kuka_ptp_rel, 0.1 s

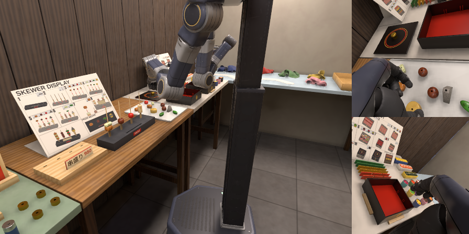R joints 98 3 26 120 45 -87 -47, 41 -561 253, 15 -31 -94, 40 -85 34, 96, tips 15 -12 123, 21 106 124, 4 106 125, -13 107 122, -28 104 102. L joints -34 32 -26 70 29 -65 -10, 345 -236 126, -17 -4 -98, -35 94 2, 26, tips 15 -18 124, 15 -75 126, 6 -44 74, -10 -40 66, -21 -39 59. Torso joints 690. Base. Camera 40 967 497, 16 -91 -39, -99 -17 -1

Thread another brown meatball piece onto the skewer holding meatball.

R: PTP_REL {A1 0.01, A2 -0.03, A3 0.02, A4 0.05, A5 0.03, A6 -0.02, A7 0.00}
L: PTP_REL {A1 -1.44, A2 1.00, A3 -0.38, A4 -4.59, A5 1.87, A6 2.99, A7 -3.13}
L: GRIP(26.3)
